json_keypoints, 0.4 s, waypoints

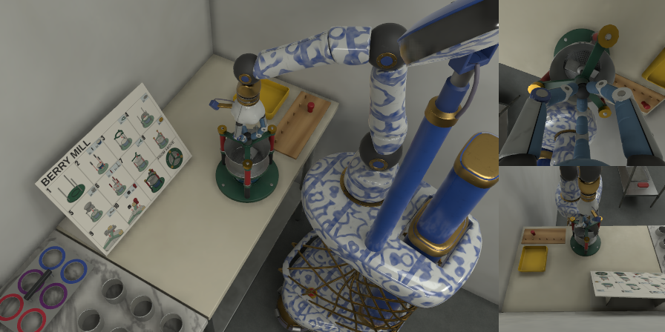R 385 169 211, 1 0 -100, 10 -99 0, 16, tips 0 -15 146, 15 8 146, -14 8 146. Base. Camera -158 788 1222, 38 -44 -82, -75 -66 1
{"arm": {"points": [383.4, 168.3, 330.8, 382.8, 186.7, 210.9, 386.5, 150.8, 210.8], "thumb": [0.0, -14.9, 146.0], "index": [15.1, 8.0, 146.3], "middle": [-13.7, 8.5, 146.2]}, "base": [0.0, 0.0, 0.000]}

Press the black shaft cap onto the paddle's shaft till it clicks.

{"arm": {"points": [383.5, 168.6, 322.7, 383.6, 179.4, 202.7, 385.8, 158.6, 202.7], "thumb": [0.0, -2.9, 140.0], "index": [-2.7, -2.2, 135.9], "middle": [3.9, -0.1, 136.2]}, "base": [0.0, -0.1, 0.000]}
